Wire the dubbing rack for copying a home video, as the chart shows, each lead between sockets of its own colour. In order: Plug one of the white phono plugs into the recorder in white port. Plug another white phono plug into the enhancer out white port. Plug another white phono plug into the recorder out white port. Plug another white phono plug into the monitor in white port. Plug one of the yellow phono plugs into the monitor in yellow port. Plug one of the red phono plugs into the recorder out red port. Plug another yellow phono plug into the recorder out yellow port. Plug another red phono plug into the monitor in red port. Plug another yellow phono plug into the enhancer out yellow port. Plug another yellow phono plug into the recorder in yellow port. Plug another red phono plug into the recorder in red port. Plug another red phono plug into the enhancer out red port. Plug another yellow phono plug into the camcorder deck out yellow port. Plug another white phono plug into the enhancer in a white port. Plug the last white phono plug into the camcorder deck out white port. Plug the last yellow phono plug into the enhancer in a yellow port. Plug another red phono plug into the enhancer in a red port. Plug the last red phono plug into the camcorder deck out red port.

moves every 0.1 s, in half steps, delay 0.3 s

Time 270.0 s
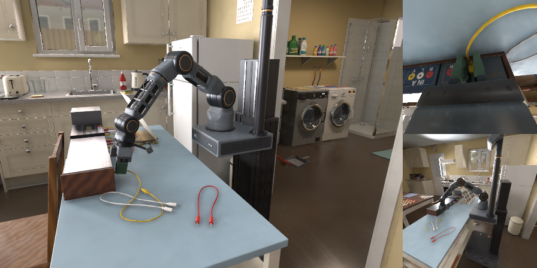C516 R419607481482598493539500408016e475502528

R516452500499494502505
R532458484501472498500
R546482462503448495500
R553496445503432495500
R556500440505424496500
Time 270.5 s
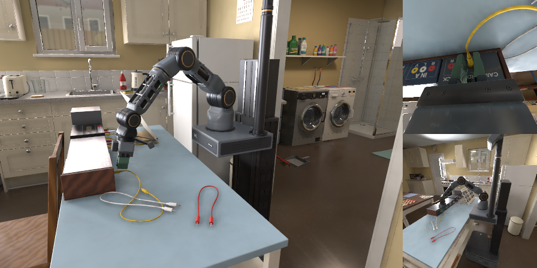C516 R423600480483598491547500412021e478496529

R556502440505420496500
R556502440505420496500
R559502440506420497500
R559502440505418499500
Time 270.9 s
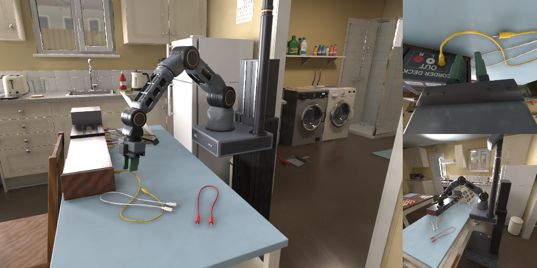C516 R437600466494599487590500457021e482498524

R556502440505420499500
R555502442506420501500
R558502441506418501500
R558502441506418501500
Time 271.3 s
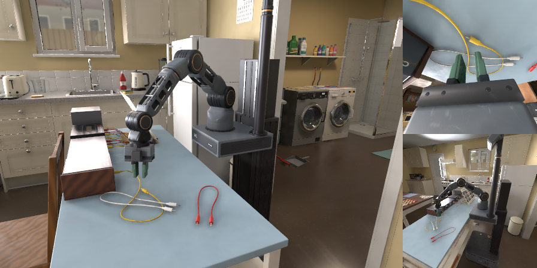C516 R448600455501599490600500508021e486502517

R556502440505420503500
R555504442504422505500
R552502443504422505500
R550502446502426504500
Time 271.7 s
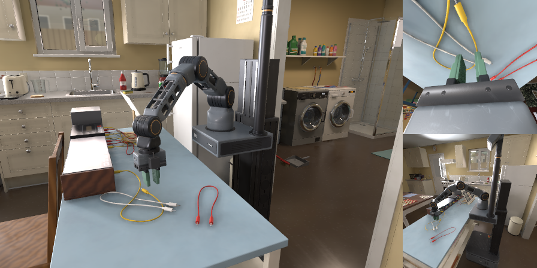C516 R462601440503600497572500570021e492509510

R538502460501444503500
R525500473501462503500
R512500484501480503500
R506500494500492500500
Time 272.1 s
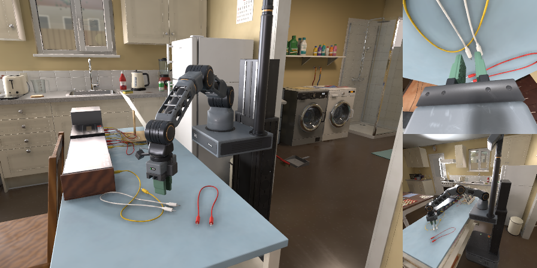C516 R472601430501600500530500595021e497517503

R503500499
hold
hold
hold
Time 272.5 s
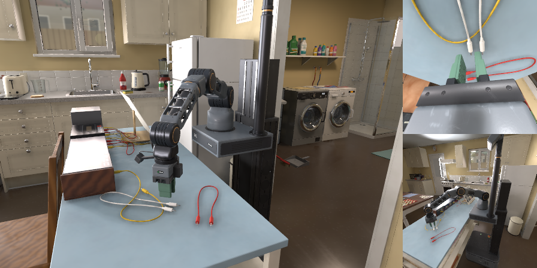C516 R473601429501600500524500597021e499518502

hold
R492522502499504502500
R485546505499508502500
R487554506500508500500
R494544503
R497534501500502500500
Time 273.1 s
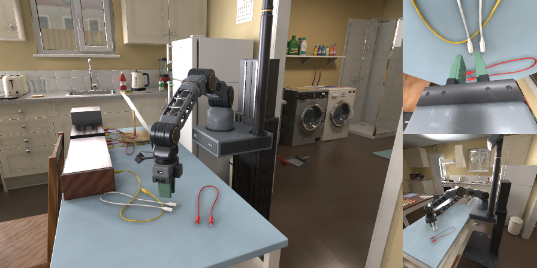C516 R472604429500600500526500596021e498521502

R498522499
R499514502
R500508500
R502506501
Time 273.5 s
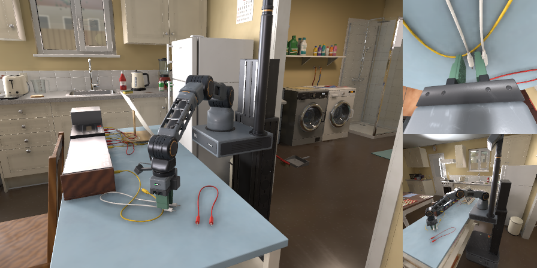C516 R471613430500600500529500596021e497526501

R500506500
R500504500
hold
R500500500500500500490
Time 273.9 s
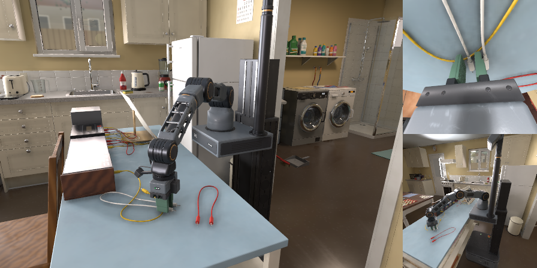C516 R471615430500600500529500596021e497527501

R500500500500500500490
R500500500500500500490
hold
R500500500500500500491
R499500502500500500494
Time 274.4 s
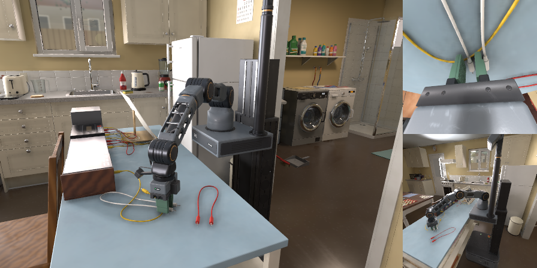C516 R471615430500600500529500596018e497527501

R499500502500500500494
R500500500500500500495
hold
hold
